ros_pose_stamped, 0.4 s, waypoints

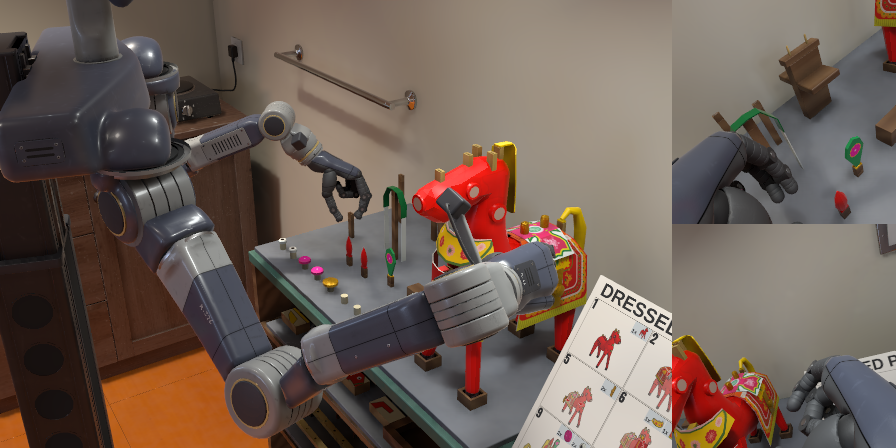R 503 -381 338, 3 86 -51, 99 4 13, 20, tips 17 23 106, 17 72 107, 6 44 74, -10 40 66, -21 39 60. L 450 247 135, 5 -27 -96, -100 3 -6, 24, tips 15 -28 124, 23 -66 125, 6 -67 125, -10 -40 66, -22 -39 59. Base. Camera 134 -1200 832, 18 88 -44, 98 -21 -4
right_pose: {position: {x: 0.5025, y: -0.3812, z: 0.3379}, orientation: {x: -0.577, y: -0.649, z: -0.382, w: 0.316}}
right_gripper: {position: 0.0195}
right_thumb: {thumb_x: 0.0169, thumb_y: 0.0232, thumb_z: 0.1059}
right_index: {index_x: 0.0168, index_y: 0.0716, index_z: 0.1073}
right_middle: {middle_x: 0.0063, middle_y: 0.0439, middle_z: 0.0738}
right_ring: {ring_x: -0.0098, ring_y: 0.0401, ring_z: 0.0660}
right_little: {little_x: -0.0214, little_y: 0.0389, little_z: 0.0596}
left_pose: {position: {x: 0.4502, y: 0.2472, z: 0.1346}, orientation: {x: 0.687, y: -0.714, z: 0.115, w: 0.077}}
left_gripper: {position: 0.0238}
left_thumb: {thumb_x: 0.0152, thumb_y: -0.0277, thumb_z: 0.1239}
left_index: {index_x: 0.0235, index_y: -0.0663, index_z: 0.1254}
left_middle: {middle_x: 0.0061, middle_y: -0.0667, middle_z: 0.1251}
left_ring: {ring_x: -0.0098, ring_y: -0.0402, ring_z: 0.0658}
left_little: {little_x: -0.0216, little_y: -0.0391, little_z: 0.0595}
base: {forward: 0.0000, left: 0.0000, turn_left: 0.000}

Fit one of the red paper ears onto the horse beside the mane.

right_pose: {position: {x: 0.5027, y: -0.3811, z: 0.3384}, orientation: {x: -0.577, y: -0.649, z: -0.382, w: 0.316}}
right_gripper: {position: 0.0198}
right_thumb: {thumb_x: 0.0169, thumb_y: 0.0232, thumb_z: 0.1060}
right_index: {index_x: 0.0170, index_y: 0.0724, index_z: 0.1076}
right_middle: {middle_x: 0.0063, middle_y: 0.0439, middle_z: 0.0735}
right_ring: {ring_x: -0.0099, ring_y: 0.0401, ring_z: 0.0661}
right_little: {little_x: -0.0212, little_y: 0.0390, little_z: 0.0596}
left_pose: {position: {x: 0.4491, y: 0.2676, z: 0.0860}, orientation: {x: 0.716, y: -0.679, z: 0.118, w: 0.111}}
left_thumb: {thumb_x: 0.0151, thumb_y: -0.0275, thumb_z: 0.1240}
left_index: {index_x: 0.0235, index_y: -0.0664, index_z: 0.1254}
left_middle: {middle_x: 0.0060, middle_y: -0.0669, middle_z: 0.1251}
left_ring: {ring_x: -0.0098, ring_y: -0.0401, ring_z: 0.0662}
left_little: {little_x: -0.0212, little_y: -0.0391, little_z: 0.0598}
base: {forward: 0.0000, left: -0.0002, turn_left: 0.000}
